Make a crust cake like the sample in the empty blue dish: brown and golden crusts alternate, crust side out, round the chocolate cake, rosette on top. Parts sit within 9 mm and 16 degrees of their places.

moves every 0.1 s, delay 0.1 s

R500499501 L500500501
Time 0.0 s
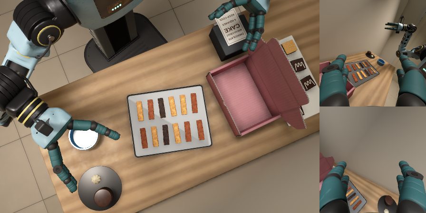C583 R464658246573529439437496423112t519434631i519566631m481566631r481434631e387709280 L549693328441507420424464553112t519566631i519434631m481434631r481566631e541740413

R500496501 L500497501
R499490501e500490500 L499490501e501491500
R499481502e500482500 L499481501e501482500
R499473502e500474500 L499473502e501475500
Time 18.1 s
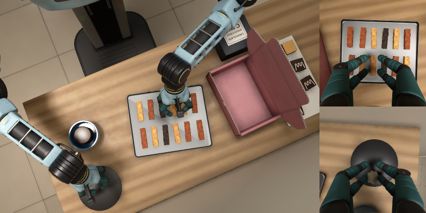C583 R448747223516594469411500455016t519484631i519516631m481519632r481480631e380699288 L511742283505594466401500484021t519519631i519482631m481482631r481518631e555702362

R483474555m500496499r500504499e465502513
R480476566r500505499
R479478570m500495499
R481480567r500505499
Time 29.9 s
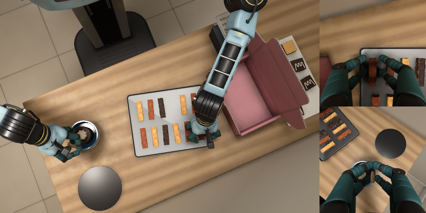C583 R434730252538590477448500414000t519494631i519507631m481511631r481488631e347688301 L534755261504594466401500488027t519521631i519478631m481478631r481522631e557689352

R500508502 Lt500495500
R500512501 Lt500498499i500503499m500503499r500497499
R500517501 Lt500495499i500508498m500508498r500492498
R500519501 Lt500494498i500510497m500510497r500490497
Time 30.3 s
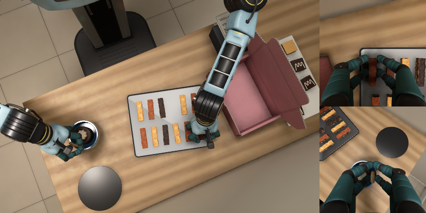C583 R435733252538590477448500414000t519494631i519507631m481511631r481488631e347689302 L534755261504594466401500488017t519516631i519483631m481483631r481517631e557689352

R500518501
R500513501 L500497502t500503501i500496502m500500501r500500501
R499508501 L500492502
L500481501
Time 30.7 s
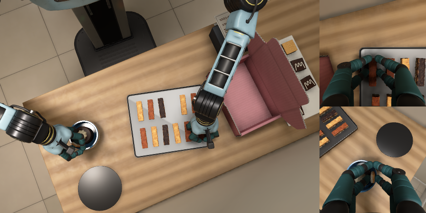C583 R435740252538590477448500414000t519494631i519507631m481511631r481488631e347691303 L534755261504594466401500488008t519513630i519489630m481484631r481516631e557689352

L498471501501499501500i500497501
Rt500499499i500500499m500497498r500504498 L492469503503497504500
Rt500493500i500505500m500502499r500499499 L485475507507494508500
Rt500490501i500509501m500505500r500495500 L479481509510491511500
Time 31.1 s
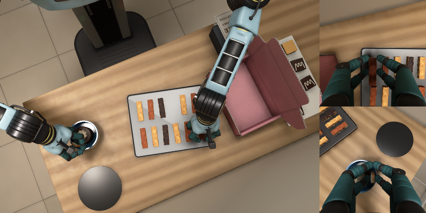C583 R434740252538590477448500414000t519493630i519508630m481511631r481488631e347691303 L533746262502595468401498486015t519516631i519485631m481483632r481517632e558686352

R500499501t500491501m500505500r500495500 L475485511513489513500m500502499r500498499
R500494501m500505500 L473486511514488513500
R500487501i500503500m500502500 L472486511515488513500
R500476501 L471486511515488512500m500502499
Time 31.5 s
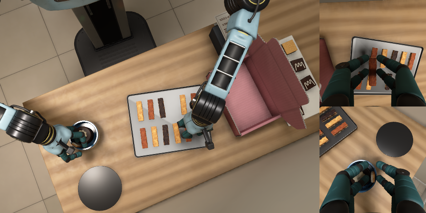C583 R434739252538590477448500414015t519484631i519515631m481516631r481484631e347691303 L524741266492598482405487472015t519516631i519484631m481483631r481516631e556685348

R501468502 L472487512516488512500
R505470506499496500500 L472487512516488512500r500498499
R511476511498490500500 L472487512517488511500
R523482522495478500500 L472487512517488510500m500502499
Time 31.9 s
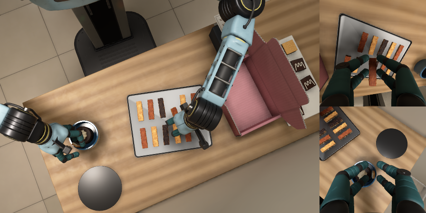C583 R435730253538590477450499413017t519483631i519516631m481517631r481483631e347688301 L514736270479598499413481455015t519516631i519484631m481484631r481516631e552684344

R534482533492468500500t500499500i500502500m500502500r500499500 L472487512517488510500
R542481540489460500500 L472487512517489509500m500503499
R545480543487457499500i500501500 L472487512518489509500
R547480544486457497500 L473488512519489508500r500497499
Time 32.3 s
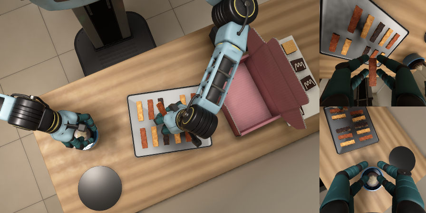C583 R447723263545588484487489401019t519483631i519518631m481518631r481483631e351690298 L504732274467593516422483439015t519516631i519484631m481484631r481516631e548684339

R546481544485457495500 L473488511519489508500m500503500
R546481544484458494500 L472488512519490507500
R546480544483458493500 L473488512518490507500
R546480544483460492500 L478490510515492505500
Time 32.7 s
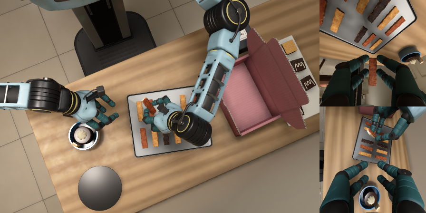C583 R464717278555583494536470411019t519482631i519518631m481518631r481482631e360693293 L494727279456584532432492427015t519516631i519484631m481484631r481516631e542685335

R543481541483462492500 L485493507511495504500
R534485533486470493500 L492496505507497502500m500503499
R523490522490480494500 L496498503503499501500r500497500
R511495512495490496500
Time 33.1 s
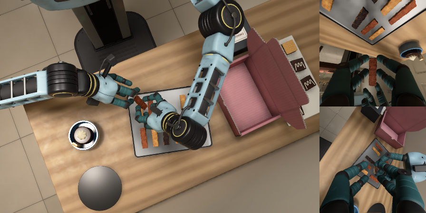C583 R478710291562579503565452441019t519482631i519518631m481518631r481482631e372695288 L489725281451578539437500422015t519516631i519484631m481484632r481516631e539686333

R504497505498496498500
Lr500496499
hold
R500500501
Lm500503498
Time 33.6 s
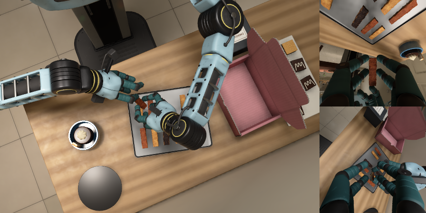C583 R480710293563577505567448446019t519482631i519518631m481518631r481482631e375695287 L489725281451578539437500422015t519516631i519484631m481484631r481516632e539686333

hold
hold
R500500501
hold
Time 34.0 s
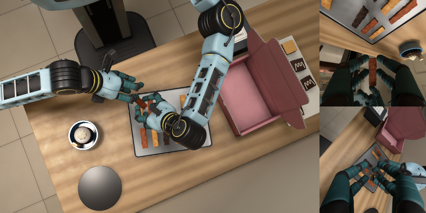C583 R480710293563577505567448446019t519482631i519518631m481518631r481482631e375695287 L489725281451578539437500422015t519516631i519484631m481484631r481516632e539686333

Lr500496498
hold
Lm500504500
hold
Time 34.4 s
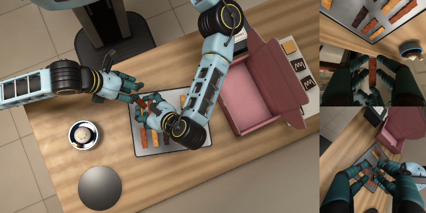C583 R480710293563577505567448446019t519482631i519518631m481518631r481482631e375695287 L489725281451578539437500422015t519516631i519484631m481484631r481516631e539686333

hold
hold
hold
R501503500
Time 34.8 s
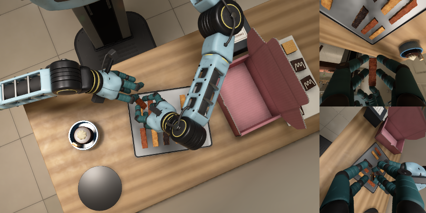C583 R480710293563577505567448446019t519482631i519518631m481518631r481482631e375695287 L489725281451578539437500422015t519516631i519484631m481484632r481516631e539686333

R502506499
R505511498 Lm500504498
R506513496t500505500i500495500m500495500r500506500
R505511497e504508503
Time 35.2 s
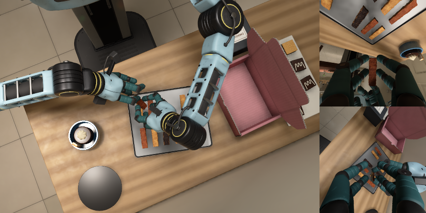C583 R482712292563577505567448446019t519482631i519518631m481518631r481482631e375696288 L489725281451578539437500422015t519516631i519484631m481484631r481516631e539686333

R503506498t500505500i500495500m500495500 Lr500496499
R501502500t500505500i500495500m500495500r500506500
Rt500505500i500495500m500495500r500506500
Rt500505500i500495500m500495500r500506500 Lm500504499r500496500
